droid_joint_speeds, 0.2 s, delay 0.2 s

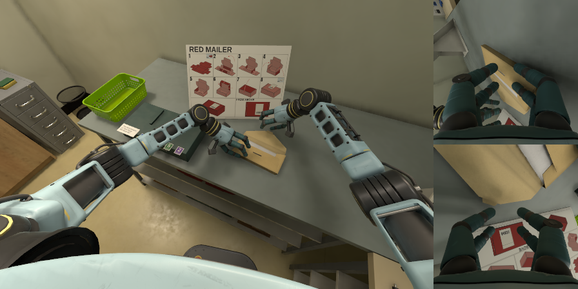R joints 53 17 -43 55 62 -68 -86, 650 -109 855, 28 44 -85, -30 88 36, 34, tips 19 -24 131, 19 26 131, -19 28 131, -19 -28 131. L joints 45 21 -56 67 97 -65 -86, 506 -19 837, -10 -79 -61, 24 57 -78, 24, tips 19 20 131, 19 -20 131, -19 -20 131, -19 19 130. Torso joints 705. Base. Head 10 54. Camera 125 13 1395, 57 10 -81, 18 -98 0

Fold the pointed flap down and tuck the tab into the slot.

[-0.01, -0.11, 0.03, -0.30, 0.06, 0.11, -0.24, 0.84, 0.000, 0.016, -0.005, 0.000, -0.034, -0.010, 0.000, -0.035, -0.010, 0.000, 0.037, -0.010, 0.00, 0.00, 0.00, 0.00, 0.00, 0.00, 0.00, 0.77, 0.000, 0.000, 0.000, 0.000, 0.000, 0.000, 0.000, 0.000, 0.000, 0.000, 0.006, 0.004, 0.000, 0.000, 0.000, 0.00, 0.00, 0.00]
